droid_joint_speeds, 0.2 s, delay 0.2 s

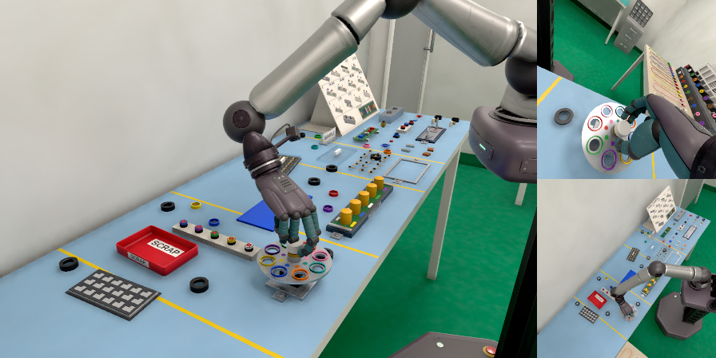R joints -20 66 8 63 25 74 -133, 504 292 91, 0 0 -100, -83 56 0, 36, tips 15 22 124, 24 72 125, 6 73 125, -10 40 66, -22 39 59. Torso joints 759. Base. Camera 420 962 517, 18 -90 -41, -98 -19 0

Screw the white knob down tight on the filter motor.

[0.00, 0.00, 0.00, 0.00, 0.00, 0.00, 0.00, 0.64, 0.000, 0.012, 0.000, 0.000, -0.014, 0.000, 0.003, -0.014, 0.000, 0.000, 0.000, 0.000, 0.000, 0.000, 0.000, 0.000, 0.000, 0.000, 0.00]
